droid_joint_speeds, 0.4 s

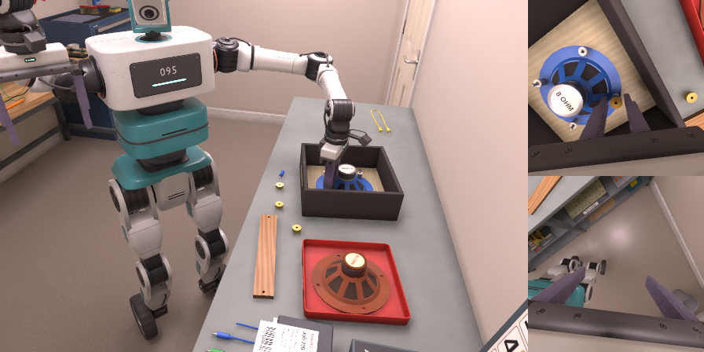R joints -1 120 36 116 -47 103 -139, 297 -325 361, 0 0 -100, 0 -100 0, 128. L joints 78 59 -84 93 -96 85 -119, 482 344 53, 0 -1 -100, 46 -89 1, 35. Torso joints 399. Base. Camera 1121 -373 717, -67 49 -55, 58 82 2

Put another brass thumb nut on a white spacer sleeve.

[0.00, 0.00, 0.00, 0.00, 0.00, 0.00, 0.00, 0.00, 0.26, 0.04, 0.16, 0.16, 0.15, 0.39, 0.70, 0.73, 0.000, 0.000, 0.000, 0.000]
